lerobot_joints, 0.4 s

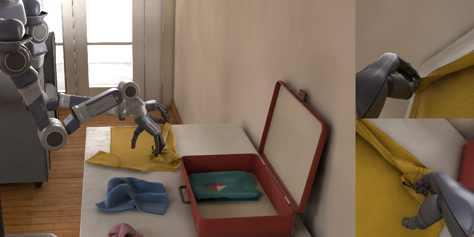R joints -19 26 4 87 -9 -91 17, 504 -89 36, -25 2 -97, 97 -6 -25, 69, tips 15 5 125, 21 89 125, 4 89 125, -13 90 122, -28 91 108. L joints 43 3 -48 82 -67 -7 70, 600 190 31, 70 2 -71, -71 -2 -70, 0, tips 15 -47 121, 20 -59 126, 4 -55 124, -13 -50 121, -27 -52 109. Torso joints 551. Base. Camera 420 -1970 858, 10 93 -35, 99 -10 2
{"right_j1.pos": -19.5, "right_j2.pos": 25.5, "right_j3.pos": 3.8, "right_j4.pos": 87.2, "right_j5.pos": -8.7, "right_j6.pos": -91.3, "right_j7.pos": 17.4, "right_grip.pos": 72, "right_thumb_x.pos": 15.0, "right_thumb_y.pos": 4.8, "right_thumb_z.pos": 124.5, "right_index_x.pos": 21.3, "right_index_y.pos": 89.2, "right_index_z.pos": 125.3, "right_middle_x.pos": 3.7, "right_middle_y.pos": 89.2, "right_middle_z.pos": 125.2, "right_ring_x.pos": -12.6, "right_ring_y.pos": 89.7, "right_ring_z.pos": 121.9, "right_little_x.pos": -27.6, "right_little_y.pos": 91.2, "right_little_z.pos": 108.4, "left_j1.pos": 43.3, "left_j2.pos": 3.2, "left_j3.pos": -48.3, "left_j4.pos": 82.0, "left_j5.pos": -66.8, "left_j6.pos": -6.8, "left_j7.pos": 69.7, "left_grip.pos": 0, "left_thumb_x.pos": 15.4, "left_thumb_y.pos": -47.5, "left_thumb_z.pos": 120.8, "left_index_x.pos": 20.5, "left_index_y.pos": -58.7, "left_index_z.pos": 126.0, "left_middle_x.pos": 3.7, "left_middle_y.pos": -54.7, "left_middle_z.pos": 124.3, "left_ring_x.pos": -12.6, "left_ring_y.pos": -50.0, "left_ring_z.pos": 121.4, "left_little_x.pos": -27.2, "left_little_y.pos": -51.8, "left_little_z.pos": 109.4, "t1.pos": 550.8, "forward.pos": 0.0, "left.pos": 0.0, "turn_left.pos": 0.0}

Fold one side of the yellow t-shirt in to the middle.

{"right_j1.pos": -21.2, "right_j2.pos": 19.8, "right_j3.pos": 3.1, "right_j4.pos": 94.8, "right_j5.pos": -8.9, "right_j6.pos": -93.6, "right_j7.pos": 19.4, "right_grip.pos": 72, "right_thumb_x.pos": 15.1, "right_thumb_y.pos": 4.9, "right_thumb_z.pos": 124.5, "right_index_x.pos": 21.3, "right_index_y.pos": 89.2, "right_index_z.pos": 125.3, "right_middle_x.pos": 3.7, "right_middle_y.pos": 88.8, "right_middle_z.pos": 125.2, "right_ring_x.pos": -12.6, "right_ring_y.pos": 89.9, "right_ring_z.pos": 121.9, "right_little_x.pos": -27.5, "right_little_y.pos": 91.3, "right_little_z.pos": 108.3, "left_j1.pos": 43.3, "left_j2.pos": 3.2, "left_j3.pos": -48.3, "left_j4.pos": 82.0, "left_j5.pos": -66.8, "left_j6.pos": -6.8, "left_j7.pos": 69.7, "left_grip.pos": 0, "left_thumb_x.pos": 19.4, "left_thumb_y.pos": -73.3, "left_thumb_z.pos": 105.8, "left_index_x.pos": 19.7, "left_index_y.pos": -35.4, "left_index_z.pos": 115.6, "left_middle_x.pos": 5.0, "left_middle_y.pos": -46.8, "left_middle_z.pos": 119.9, "left_ring_x.pos": -12.6, "left_ring_y.pos": -49.9, "left_ring_z.pos": 121.4, "left_little_x.pos": -27.1, "left_little_y.pos": -51.8, "left_little_z.pos": 109.4, "t1.pos": 550.8, "forward.pos": 0.0, "left.pos": 0.2, "turn_left.pos": 0.0}
